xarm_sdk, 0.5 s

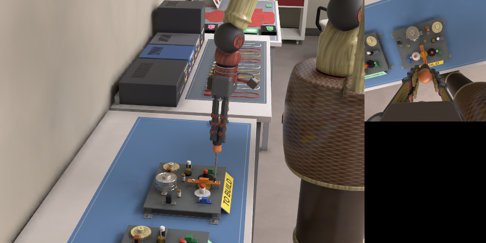R 332 341 211, 5 2 -100, -1 -100 -2, 32. Base. Camera -22 1661 847, 31 -86 -41, -94 -34 0
arm.set_servo_cartesian([331.6, 341.3, 211.0, -179.1, -3.0, -0.5])
arm.set_gripper_position(208)
base.move(0.0, 0.0, 0.0)

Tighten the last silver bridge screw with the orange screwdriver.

arm.set_servo_cartesian([331.1, 343.0, 210.3, -178.4, -2.7, -10.2])
arm.set_gripper_position(130)
